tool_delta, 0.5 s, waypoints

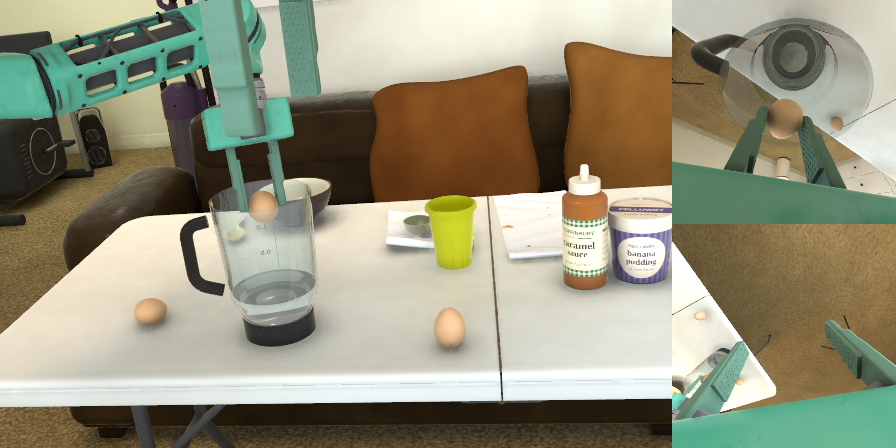R -54 103 551, 0 100 0, -32 0 -95, 104. L -137 335 1004, 7 97 -25, 96 1 28, 40. Base. Camera 530, -4 34 94, 99 11 0

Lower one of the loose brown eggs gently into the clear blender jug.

L520501574500500500497 B500500500
